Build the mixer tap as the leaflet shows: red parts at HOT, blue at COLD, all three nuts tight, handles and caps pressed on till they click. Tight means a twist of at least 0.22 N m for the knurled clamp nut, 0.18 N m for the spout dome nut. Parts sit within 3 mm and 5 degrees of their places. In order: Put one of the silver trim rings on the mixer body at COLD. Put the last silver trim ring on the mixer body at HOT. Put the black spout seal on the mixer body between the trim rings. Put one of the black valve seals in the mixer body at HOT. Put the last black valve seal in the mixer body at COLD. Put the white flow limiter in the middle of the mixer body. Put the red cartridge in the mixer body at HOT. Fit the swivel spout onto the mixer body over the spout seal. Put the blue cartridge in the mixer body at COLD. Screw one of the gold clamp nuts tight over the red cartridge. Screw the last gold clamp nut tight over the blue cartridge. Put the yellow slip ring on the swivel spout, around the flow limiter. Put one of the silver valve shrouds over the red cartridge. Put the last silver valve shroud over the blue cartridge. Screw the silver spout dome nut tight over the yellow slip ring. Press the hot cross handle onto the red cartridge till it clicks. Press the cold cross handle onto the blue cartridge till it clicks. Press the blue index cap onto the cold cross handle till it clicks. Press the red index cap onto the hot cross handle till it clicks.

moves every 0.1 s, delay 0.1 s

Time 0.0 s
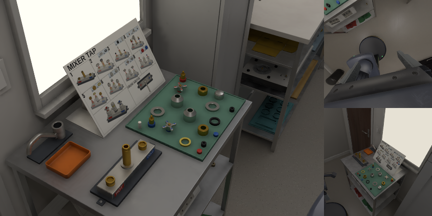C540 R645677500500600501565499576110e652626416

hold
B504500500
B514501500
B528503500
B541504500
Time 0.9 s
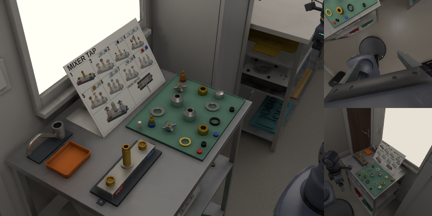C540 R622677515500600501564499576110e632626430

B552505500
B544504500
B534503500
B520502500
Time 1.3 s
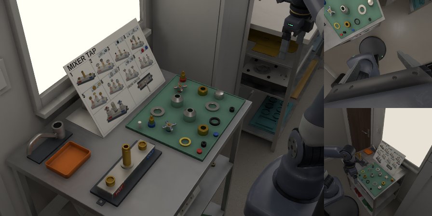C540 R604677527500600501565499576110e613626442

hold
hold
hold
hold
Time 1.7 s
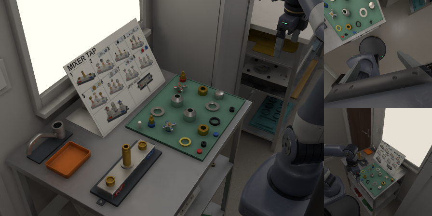C540 R602677529500600501565499576110e609626445

R491512505500499500500
R481526510500498500460
R472539516500498500500
R467546519500498500500
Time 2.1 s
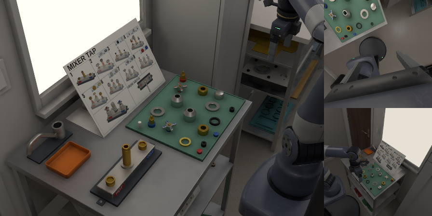C540 R596684532500600501563499578100e610625448

R464550520500497500500
R464551520500497501500
R464550520501497501500
R464552520501497500500
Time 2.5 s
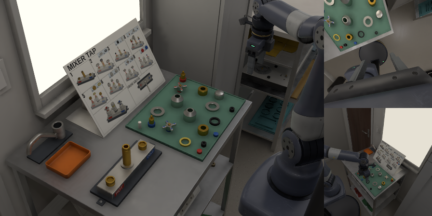C540 R581706541500600500560500580070e607624462

R465551519500497500500
R465552520500497501500
R466551520501497501500
R467550518501497501500
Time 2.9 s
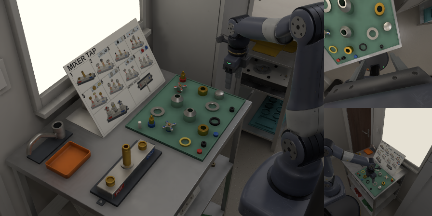C540 R566728550500600500556500583070e598628481

R471547516
R477540513501498501500
R485529509
R492520505
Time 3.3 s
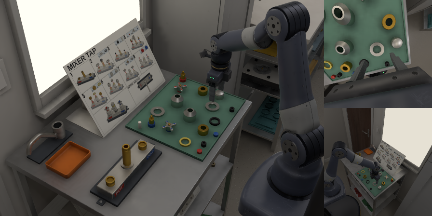C540 R554748556500600501553499585070e587635497

R497510502
R499503501
hold
hold
hold
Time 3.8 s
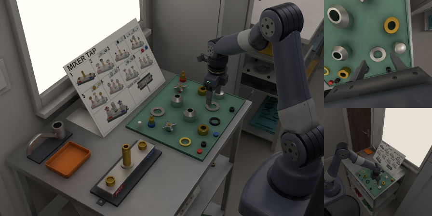C540 R552752557500600501553499585070e584638501

hold
R501499499
hold
hold
R501499500
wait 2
R501510499
R501519499
R500521500
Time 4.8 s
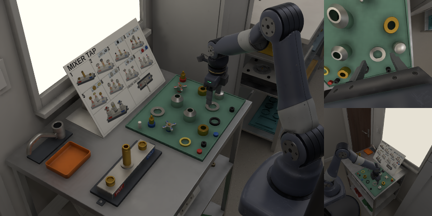C540 R553753557500600501553499585070e584639502

R500518500
R501513499
R501508499
R501504499
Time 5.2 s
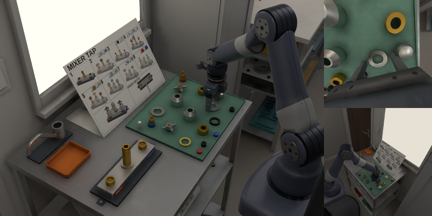C540 R553761557500600501553499585070e581642506

R500501500
hold
R500499500500500500473
hold
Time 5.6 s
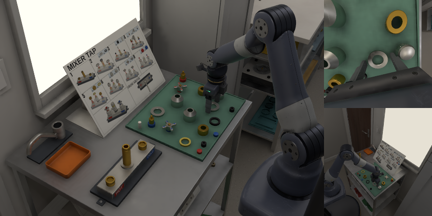C540 R553762557500600501553499585070e581642506

hold
hold
hold
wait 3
R497487496
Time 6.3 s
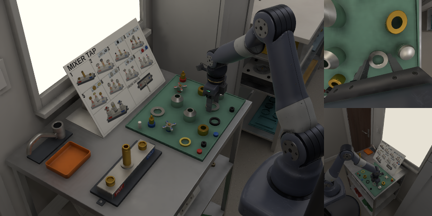C540 R553762557500600501553499585055e581642506

R490474491
R478469479
R468472468
R461478462
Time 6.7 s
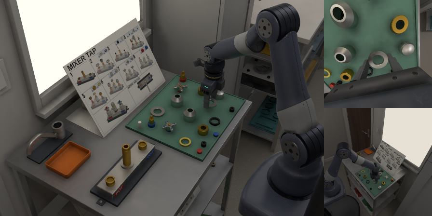C540 R547753553500600501553499585055e581638499

R458483460
R457487459
R457490459
R456492458
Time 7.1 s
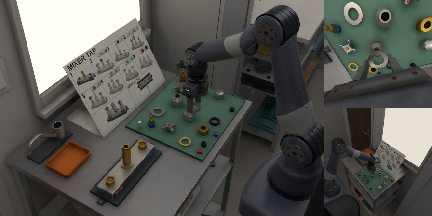C540 R529745536500600501553499585055e577635489

R457494458
R457496459
R456498459
R456500459
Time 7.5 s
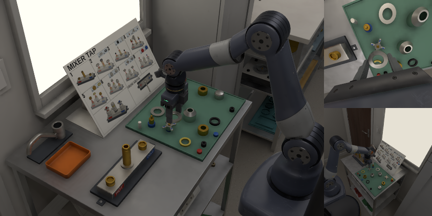C540 R510743518500600501553499585055e569636482

R458502459500500500500
R463504464
R470506472
R479508481
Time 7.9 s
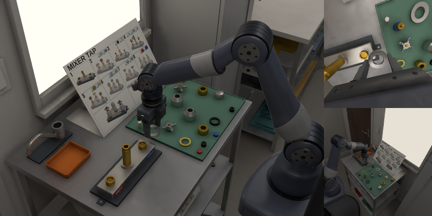C540 R491743501500600502553499585055e559641476

R488508488
R495504495
R500501499
hold
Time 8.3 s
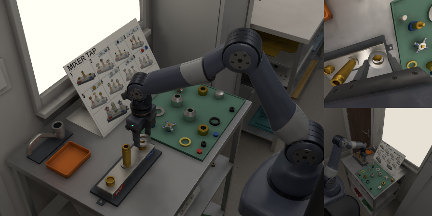C540 R484747494500600501553499585055e553644474

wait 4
R502499501
hold
hold
hold
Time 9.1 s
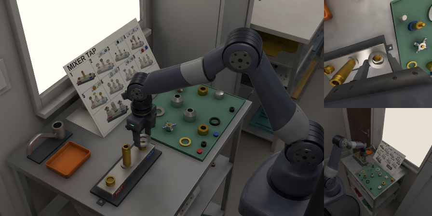C540 R485747495500600501553499585055e554644474

R500500499
R499502498
R499503498
R501503500
R501506500
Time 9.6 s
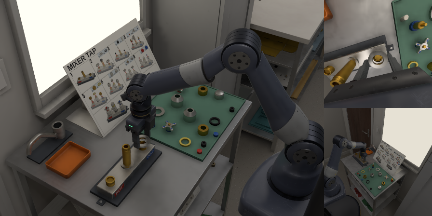C540 R484748494500600501553499585055e553644474

R501510500
R501512500
R502511500
R501508500
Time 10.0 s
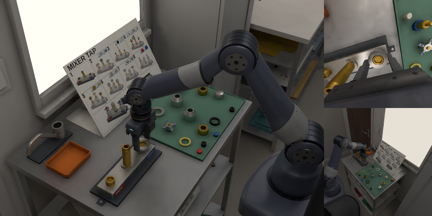C540 R484752494500600501553499585055e551646475

R501505501
R501502501
hold
hold
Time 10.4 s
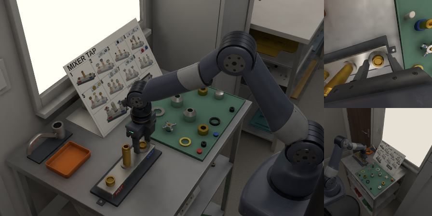C540 R484754494500600501553499585055e550647475

R501502500500500500513
hold
hold
hold
R502492503
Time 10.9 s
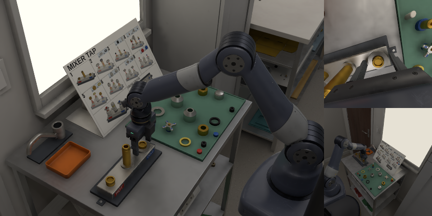C540 R484755494500600501553499585068e550647475

R503479508
R506472520
R510472536500500500503
R513479548
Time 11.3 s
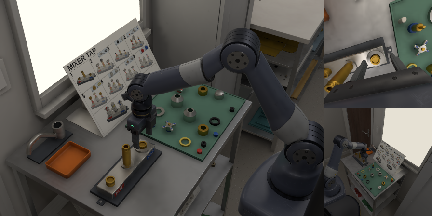C540 R485748498500600501553499585068e553644476

R513486554
R514494557
R514500556500500500500
R514506556500500501500
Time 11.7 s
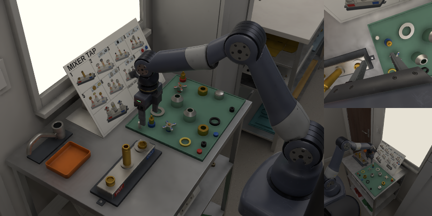C540 R491741524500600501553500585071e557645488

R514513553
R512518544
R509523532
R506523521
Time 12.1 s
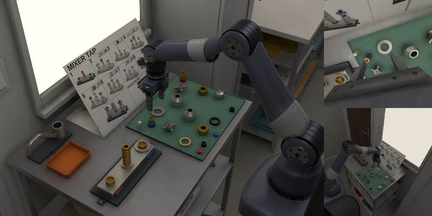C540 R496747543499600500553500585071e557650497

R503520511
R502513503
hold
R501500500
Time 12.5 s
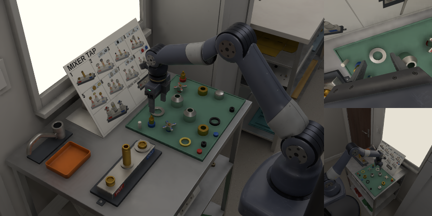C540 R498755549499600501553500585071e555655502

hold
hold
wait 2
R501499498
hold
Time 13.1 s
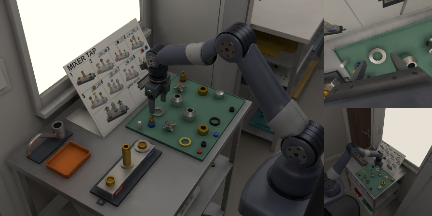C540 R498755549499600501553500585071e555655502

hold
hold
R501501500
R501504500
R501510500
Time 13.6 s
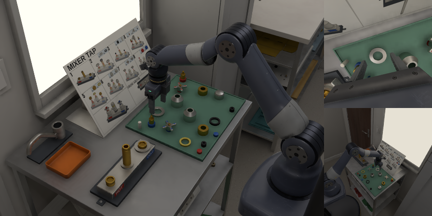C540 R498756549499600501553500585071e555655502

R501514500
R500512500
R501508499
R501504499
